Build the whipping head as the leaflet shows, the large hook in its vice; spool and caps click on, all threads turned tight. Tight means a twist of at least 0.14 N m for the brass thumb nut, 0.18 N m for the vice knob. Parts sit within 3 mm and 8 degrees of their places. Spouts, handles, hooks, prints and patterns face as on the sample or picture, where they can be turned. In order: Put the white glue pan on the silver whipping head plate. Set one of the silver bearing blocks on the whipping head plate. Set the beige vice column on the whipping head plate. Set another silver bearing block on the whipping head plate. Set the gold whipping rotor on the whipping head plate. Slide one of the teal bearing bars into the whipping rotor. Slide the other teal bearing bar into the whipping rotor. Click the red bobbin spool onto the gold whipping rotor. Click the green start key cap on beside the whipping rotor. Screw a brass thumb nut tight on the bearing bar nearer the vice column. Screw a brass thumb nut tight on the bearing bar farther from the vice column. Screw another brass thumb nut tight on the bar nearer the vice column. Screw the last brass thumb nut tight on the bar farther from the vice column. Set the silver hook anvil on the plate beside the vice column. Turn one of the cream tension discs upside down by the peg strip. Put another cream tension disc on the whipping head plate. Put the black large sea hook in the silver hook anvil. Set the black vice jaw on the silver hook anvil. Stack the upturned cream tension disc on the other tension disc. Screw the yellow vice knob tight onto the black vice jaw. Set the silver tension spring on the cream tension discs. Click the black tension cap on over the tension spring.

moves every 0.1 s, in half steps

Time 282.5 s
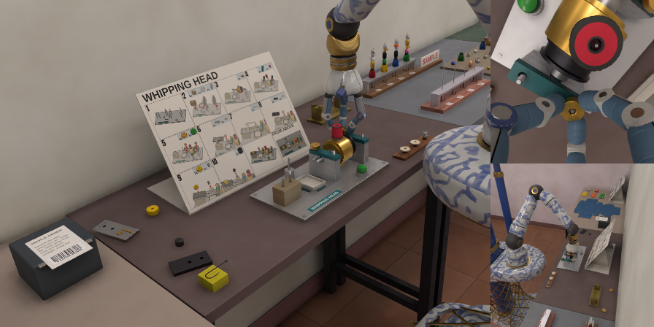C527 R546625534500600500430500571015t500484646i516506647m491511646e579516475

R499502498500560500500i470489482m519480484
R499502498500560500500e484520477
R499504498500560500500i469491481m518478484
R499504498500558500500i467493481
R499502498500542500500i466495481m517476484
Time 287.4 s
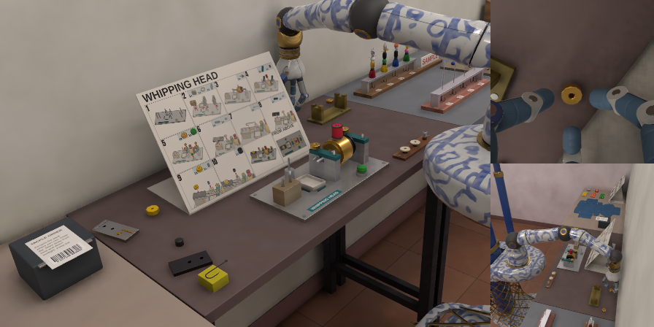C527 R518637611496600505430494571038t500473646i523513647m477513646e563562540

R499530498
R500524500
R500514500
hold
hold
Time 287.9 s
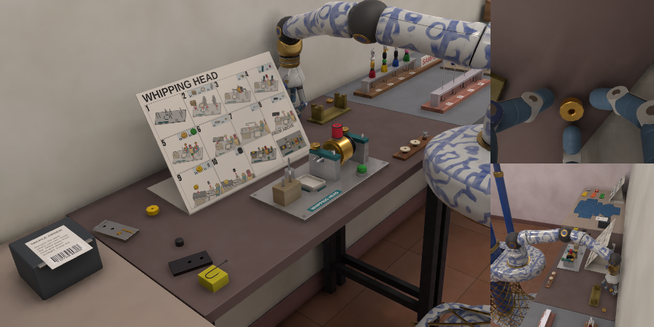C527 R518643610496600505430494571038t500473646i523513647m477513646e562564540

R502500501t500502500i498499500m502499500
Rt500504500i496497500m504498500
Rt500504500
Rt500504500i496497500m504498500
Rt500504500i495498500m504498500
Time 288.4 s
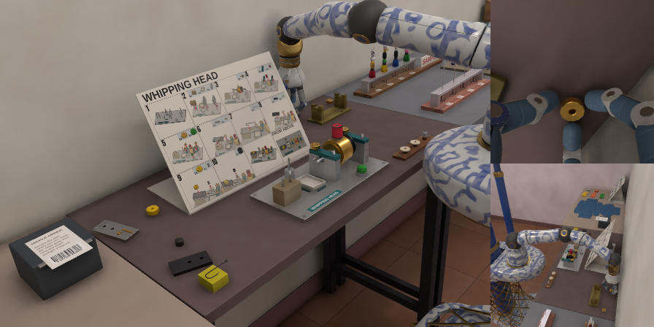C527 R518643610496600505430494571028t500478646i519510647m481511646e562564540

Rt500504500i495498500m504498500
Rt500504500i495498500m504498500
Rt500504500i495497500m504498500
Rt500504500i495497500m504497500
Rt500501500i497498499m502499499
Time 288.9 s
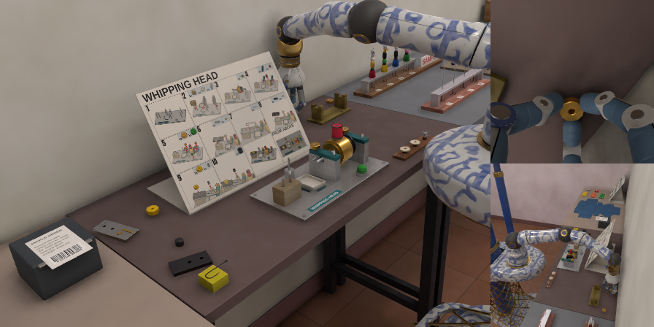C527 R518642610496600505430494571019t500482647i514508648m484509647e562564540

Rt500504498i493496496m507496496
Rt500507496i489494493m511494494
Rt500508496i489494493m511494494
hold
hold
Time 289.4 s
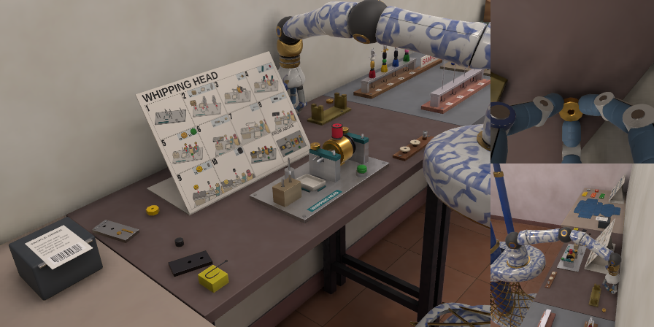C527 R518643610496600505430494571017t500482646i513508646m485508646e562564540

R500486500m511495495
R503472497i491494495e498486493
R513458485e491466474
R525448472
R539438457
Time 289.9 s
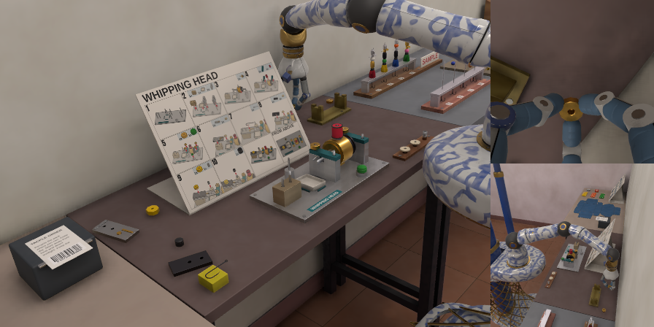C527 R521633607495600505430493571017t500482646i513508646m485508646e561557535

R553434446
R561432438
R562430435e517414426
R563432431497496497500e525420428
R560434428497492497500e532422430
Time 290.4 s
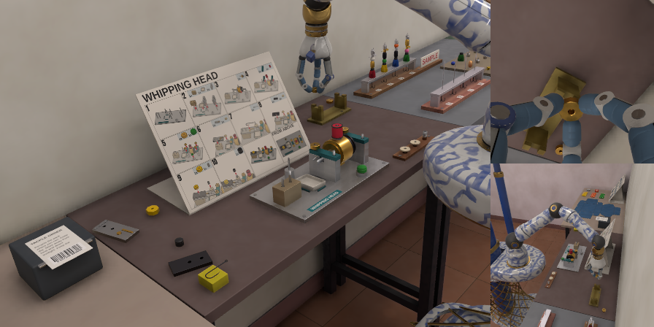C527 R537616591495600505429493570017t500482646i513508646m485508646e565533516

R554440420499482498500e541422429
R544446411499472498500e550426425
R530456401499464498500e557434425
R518466393499462498500e558442427
R503480387499464496500
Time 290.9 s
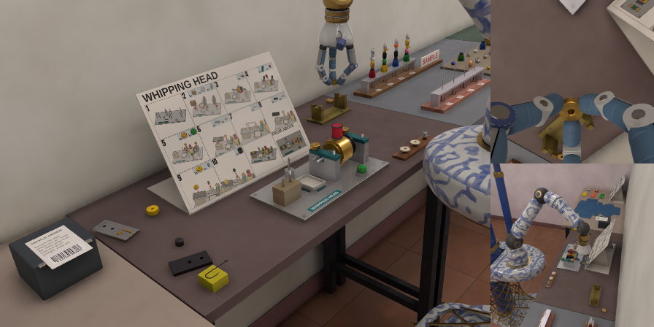C527 R546604566494600503413493549017t500482646i513508646m485508646e578514496

R491490385499464498500
R483496385499462498500
R480498386499462498500
R478498386498464499500e547478457
R480500386498464499500
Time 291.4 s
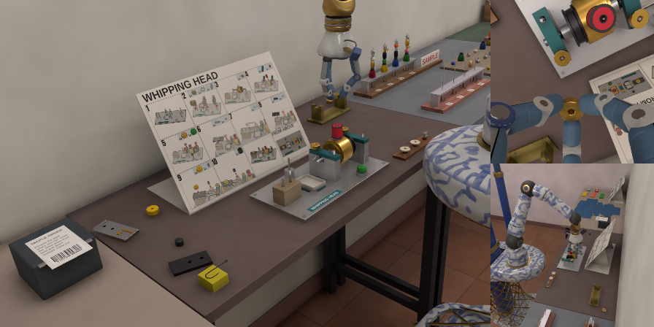C527 R541604536494600501402494518017t500482646i513508646m485508646e593505482

R480502386498464499500
R480506388498464499500
R480520395500464500500
R483534406499466502500e505504474
R489548430498472501500
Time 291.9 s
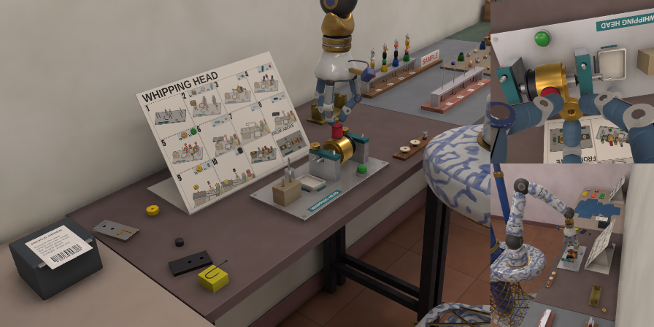C527 R537609509494600500401494487017t500482646i513508646m485508646e600503475

R492552456498476501500
R497548480498482499500
R498536491500488500500
R501518498
R500504500499498502500
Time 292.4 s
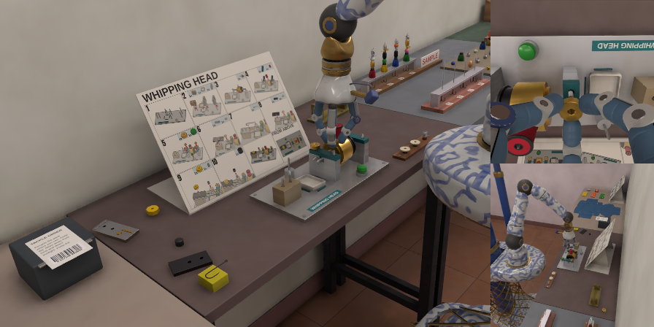C527 R536618505494600499403494475017t500482646i513508646m485508646e595506473

hold
hold
R500500500t500509496i491494495m510495495
R500504500
R500508500
R500510500
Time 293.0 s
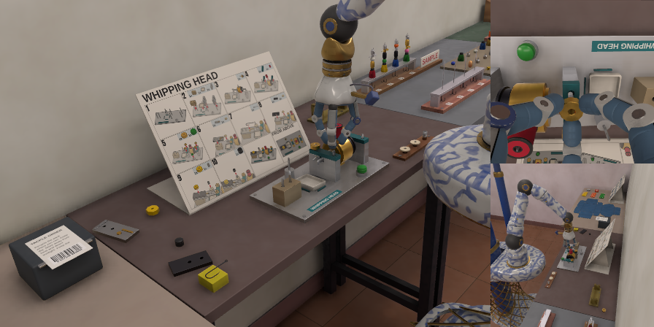C527 R536619504494600499403494475017t500483646i514508646m486508646e595506473

R500508500
R498508499
R498508499
R500508500
R500508500
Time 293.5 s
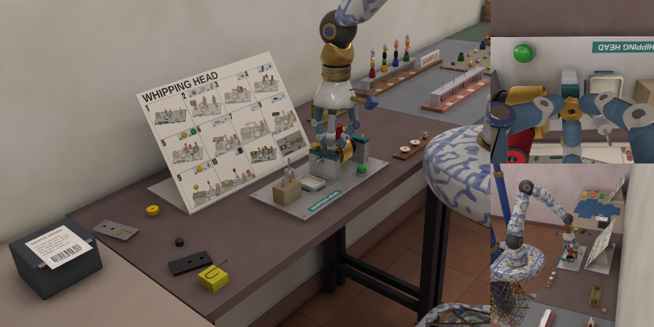C527 R536622504494600499403494475017t500483646i514508646m486508646e593507473

R500510500
R500510500
hold
hold
R498500499502498501500t500506497i493495497m507496497
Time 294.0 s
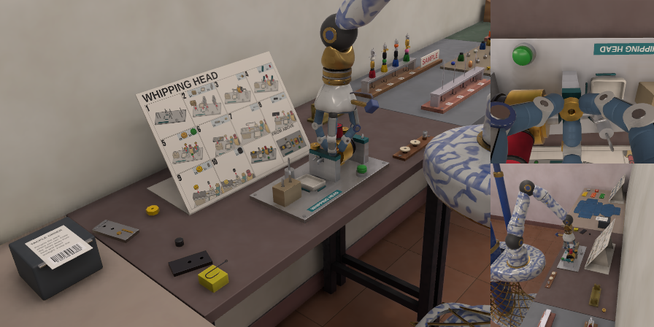C527 R536623504494600499403494475017t500483646i514507646m486508646e592507473

R498500499502494501500t500502499i497498499m503499499
R500500500500490500500t500499500i500501500m499500500
R499500502500492500500t500499500i501501500m499501500
R506500502500516494500t500499500i502501500m499501500
R515500500501540488500t500498500i502501500m498502500e489514472
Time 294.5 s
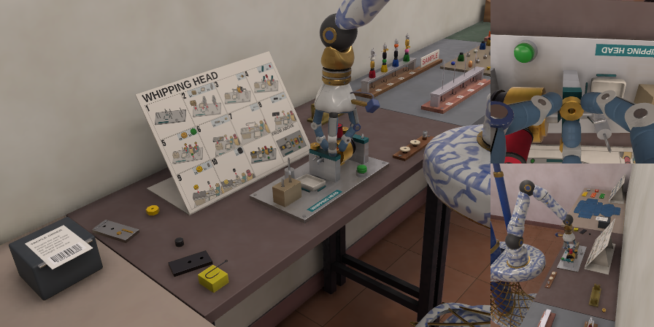C527 R536623505494600499405494471020t500481646i515509647m484509646e592508473

R529500492501534488500t500497500i503501500m497502500e503506474
R540500482i503501499m497502499e524490488
R543500479i502500499e534484499
R536500477500500500500i501500500m503498498e530486498
R508500477m504498498e512496493
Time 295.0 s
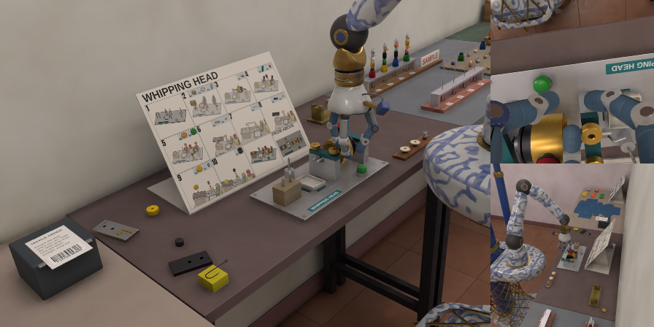C527 R544623501500600500401500489030t500478646i519510646m478512646e597506469

R481502478i501501500m501499500e491508487
R456502486t500499500m500500501e471520484
R444500492i501501500m500504502
R445500505
R458502515m492515506
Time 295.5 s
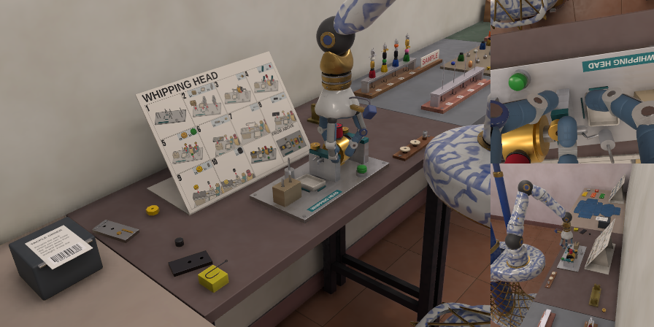C527 R536623497500600501401500489023t500477646i520511646m488505642e591510466

R489500524m489512506
R519498522m496503501
R543500516m500499499
R554500507m501497499
R551500496
